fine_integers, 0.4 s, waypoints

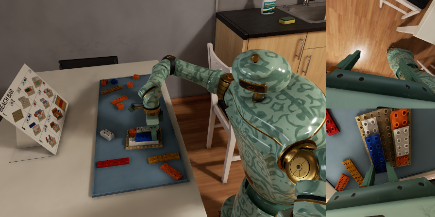R 501 -236 56, -1 0 -100, -21 -98 0, 30. L 352 433 194, 0 0 -100, 0 -100 0, 110. Base. Camera 657 638 792, -19 -81 -56, -97 26 -5
50134,-23622,5559,-31221,3246,143,3042,35163,43267,19394,31409,-6,-15,11000,0,0,0

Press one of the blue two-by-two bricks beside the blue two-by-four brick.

50085,-23638,5504,-31224,3246,130,4442,35192,43274,19388,31409,-3,-8,11000,-19,8,5
